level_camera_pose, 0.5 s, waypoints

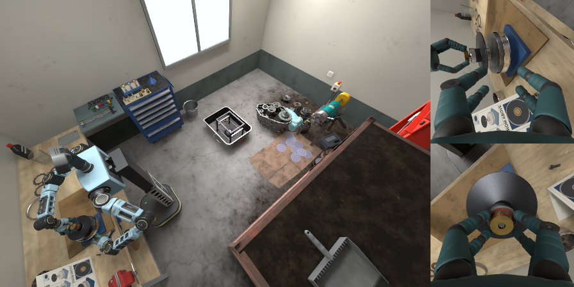R -1103 1259 114, 0 100 -1, 8 -1 -100, 36, tips 19 -26 131, 19 26 131, -19 26 131, -19 -26 131. L -901 1305 44, -83 48 29, 46 88 -13, 48, tips 19 32 131, 19 -32 131, -19 -32 131, -19 32 131. Base. Camera 2365, -4 84 54, 100 5 0
R224815279500600499508499400036t500500500i500500500m500500500r500500500 L275826261417548529546588487048t500500500i500500500m500500500r500500500 B500500500

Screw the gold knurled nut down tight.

R224815279500600500599500490036t499500500 L275826261417548529546588487047t500501499r500500499
